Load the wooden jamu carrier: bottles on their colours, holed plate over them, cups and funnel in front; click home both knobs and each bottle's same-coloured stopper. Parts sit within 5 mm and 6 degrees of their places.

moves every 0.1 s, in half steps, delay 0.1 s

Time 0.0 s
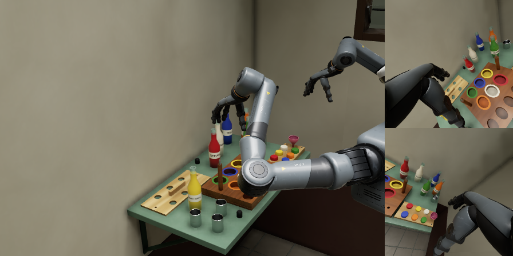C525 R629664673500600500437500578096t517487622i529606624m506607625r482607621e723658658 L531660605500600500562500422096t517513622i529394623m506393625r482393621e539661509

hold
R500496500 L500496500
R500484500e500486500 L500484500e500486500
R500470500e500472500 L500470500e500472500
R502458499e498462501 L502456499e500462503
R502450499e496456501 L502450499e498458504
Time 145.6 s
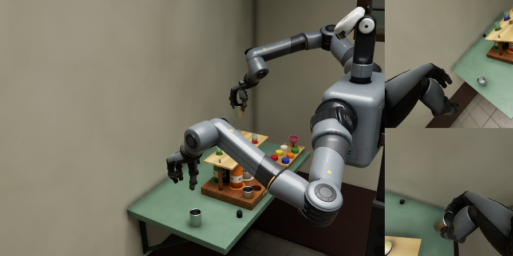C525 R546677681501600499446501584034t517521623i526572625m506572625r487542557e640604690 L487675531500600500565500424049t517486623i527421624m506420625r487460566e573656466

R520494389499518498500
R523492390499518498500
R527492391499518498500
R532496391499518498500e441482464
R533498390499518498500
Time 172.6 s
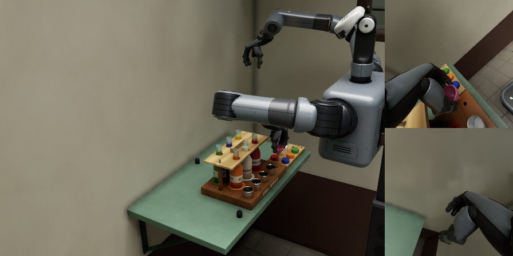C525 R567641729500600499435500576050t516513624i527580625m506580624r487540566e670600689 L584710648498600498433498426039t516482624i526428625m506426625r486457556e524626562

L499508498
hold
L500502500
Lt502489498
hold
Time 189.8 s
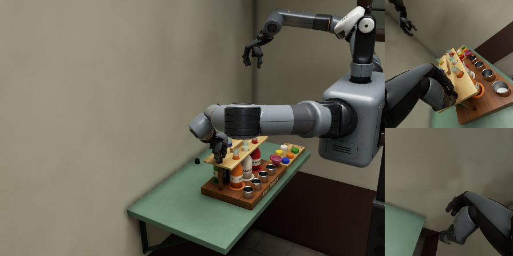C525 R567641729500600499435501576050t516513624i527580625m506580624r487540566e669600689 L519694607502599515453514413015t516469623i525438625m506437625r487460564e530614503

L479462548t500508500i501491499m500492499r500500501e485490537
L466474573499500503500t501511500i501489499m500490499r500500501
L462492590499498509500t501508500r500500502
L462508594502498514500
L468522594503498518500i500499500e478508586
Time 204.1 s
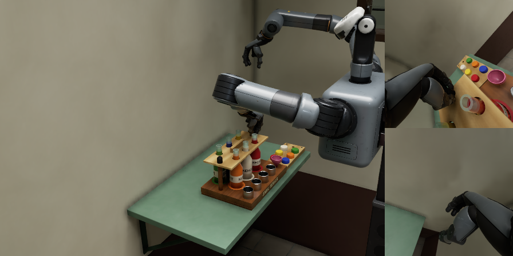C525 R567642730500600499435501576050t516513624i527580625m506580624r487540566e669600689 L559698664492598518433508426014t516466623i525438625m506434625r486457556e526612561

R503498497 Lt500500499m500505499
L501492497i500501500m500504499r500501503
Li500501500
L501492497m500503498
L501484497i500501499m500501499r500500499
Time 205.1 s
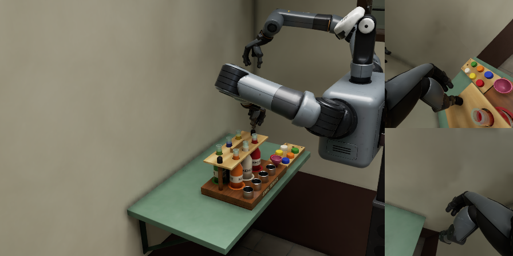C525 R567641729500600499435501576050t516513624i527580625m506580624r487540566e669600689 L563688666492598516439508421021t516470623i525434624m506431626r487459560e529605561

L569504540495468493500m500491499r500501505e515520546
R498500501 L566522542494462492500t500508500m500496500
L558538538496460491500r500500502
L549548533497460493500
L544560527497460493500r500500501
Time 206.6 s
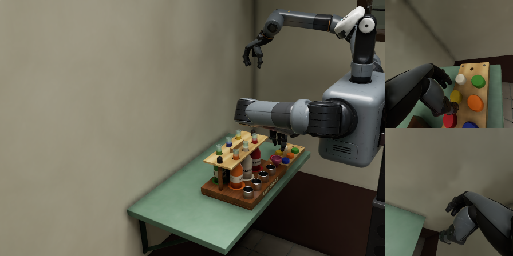C525 R567642729500600499435501576050t516513624i527580625m506580624r487540566e669600689 L592725682500600500517500401047t516485623i526422624m506422625r487460567e544644589

L499500498
hold
hold
L500508500t501499500m500501499
L499516498
L499524498m500501500
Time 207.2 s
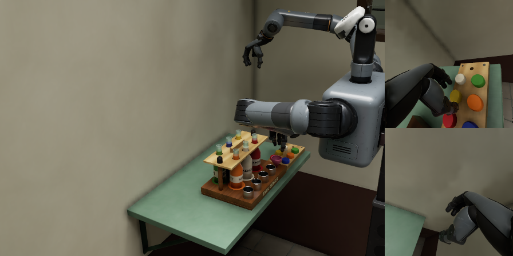C525 R567641729500600499435501576050t516513624i527580625m506580624r487540566e669599689 L592726682500600500517500401046t516485623i526422624m506422625r487460567e545645589

L499528498
L502524499
L502518499
hold
hold
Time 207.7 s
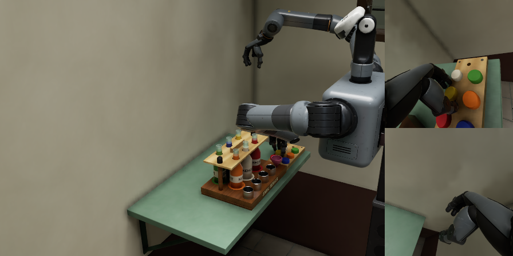C525 R567642729500600499435501576050t516513624i527580625m506580624r487540566e669599689 L592732681500600500517500401045t517484623i526422624m506423625r487460567e546649589

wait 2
Lt500498500i500502500m500503500
Lt500492500i499508500m500508500
Lt500488500i499511500m500512500
Lt500489500i499511500m500512500
Lt500490500i499510500m500500499
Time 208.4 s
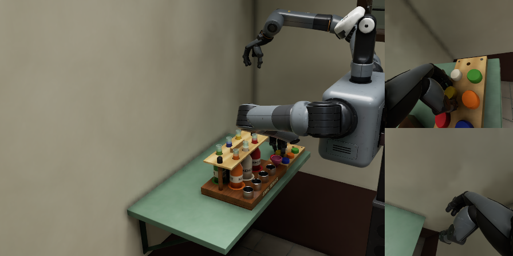C525 R567642729500600499435501576050t516513624i527580625m506580624r487540566e669600689 L593732681500600500517500401032t517478623i526429624m506429625r487460567e546649589

Lt501483495i499507498m500509496r500500499
Lt504463485i499516494m500519491r500500497
Lt506457478i498521491m500524489
Lt505464484i499518494m500520491r500500497
L498494501t504467486i499517495m500520492r500500497
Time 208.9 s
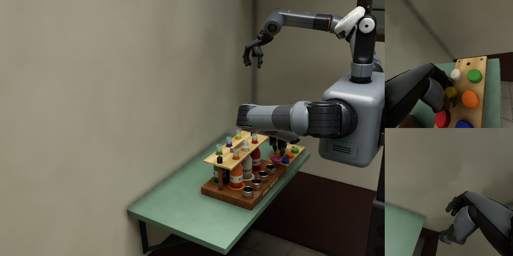C525 R567641729500600499435501576050t516513624i527580625m506580624r487540566e669600689 L593732681500600500517500401026t517473623i525432624m506431624r487460564e546649589

L500486500r500500497
L500476500r500500497
L500470500
L500474500i499517494r500499497e494478502
L500484500
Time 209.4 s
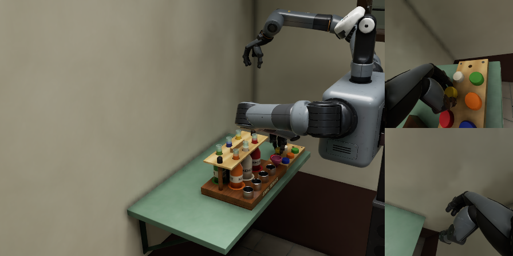C525 R567641729500600499435501576050t516513624i527580625m506580624r487540566e669600689 L592728681500600500517500401026t517473623i525432624m506431624r487460560e545647589

L500492500
Lr500499498
hold
hold
L497490497
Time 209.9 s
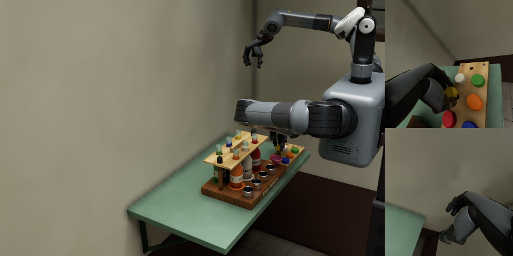C525 R567641729500600499435501576050t516513624i527580625m506580624r487540566e669600689 L592726682500600500517500401026t517474623i525432624m506431624r487458557e544644589

L493478494
L485456489
L474436485500502500500
L466418482500504500500e463440470
Re500498500 L457410477500506500500t505464484i499518494m500521491r500499500e463428464
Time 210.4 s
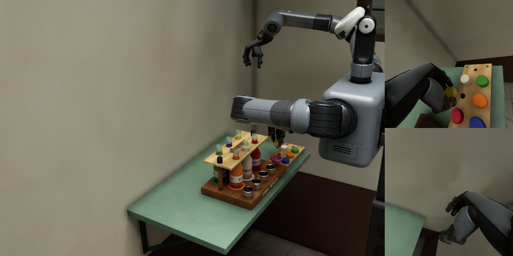C525 R567642729500600499435501576050t516513624i527580625m506580624r487540566e669600689 L589717680500600500517500401026t517474623i525432624m506431624r487458556e540639586

L451408473500506500500t506460481i498521493m500523490e465426454
L444412472499506503500t507456476i498523491m500526488
L436420468499506503500t507454474i498525490m500527487
L428422468499508503500t507454475
L422432466500508500500e472448429
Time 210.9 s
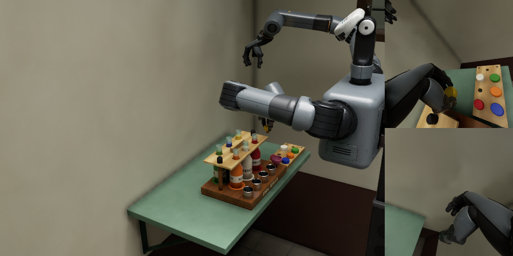C525 R567641729500600499435501576050t516513624i527580625m506580624r487540566e669601689 L575694672498600501511501401025t517473623i525432624m506431624r486457556e530621573

L418442466500506500500e480450432
L414458463498506501500t507457477i498523491m500526488
L414474463499504503500t506462482i498520493m500523490r500499499
L423486468501504502500t505467487i499517495m500520492
L435500471
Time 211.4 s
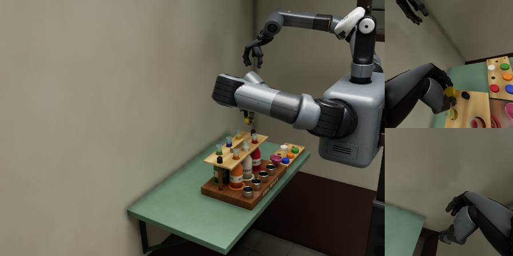C525 R567642729500600499435501576050t516513624i527580625m506580624r487540566e669600689 L553680663497600501505501400025t517473623i525432624m506431624r486457556e525611555

L456510479t505465485i499518494m500521491r500501500
L476514489498500501500t504467486i499517494m500520492
L491512495
L497506499r500500501
L500502500
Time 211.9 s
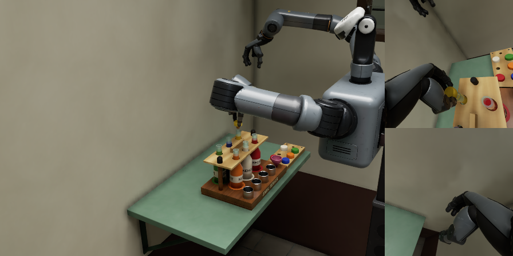C525 R567642729500600499435501576050t516513624i527580625m506580624r487540566e669600689 L543682658497600501504501400026t517474623i525432624m506431624r486457556e523612548

L500502500
hold
hold
hold
L503502501
L502504499502500499500
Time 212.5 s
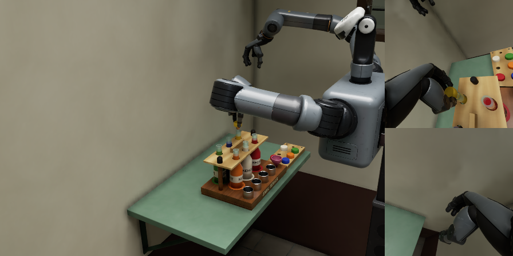C525 R567642729500600499435501576050t516513624i527580625m506580624r487540566e669600689 L543683658497600501504501400026t517474623i525432624m506431624r486457557e523612548

L502508499
L502510499503500501500
L502510499
L502510499
L502508499
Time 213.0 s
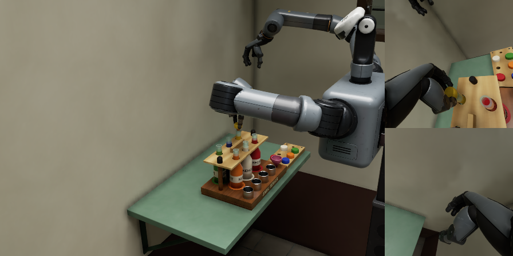C525 R567641729500600499435501576050t516513624i527580625m506580624r487540566e669600689 L543685658497600502504502400026t517474623i525432624m506431624r486457557e522614548

L500506500
L500504500
hold
hold
hold
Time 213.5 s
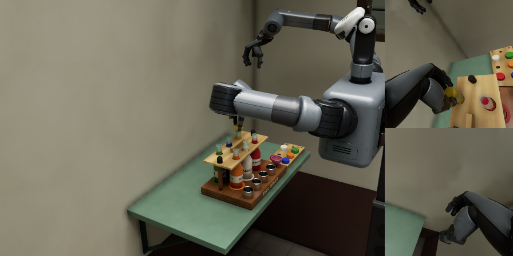C525 R567642729500600499435501576050t516513624i527580625m506580624r487540566e669600689 L543686658497600502504502400026t517474623i525432624m506431624r486457557e522615548

L500506500
L500514500e500502504
L500518500
L500518500
L501518497
L501524497t505462483i499519494m500521491
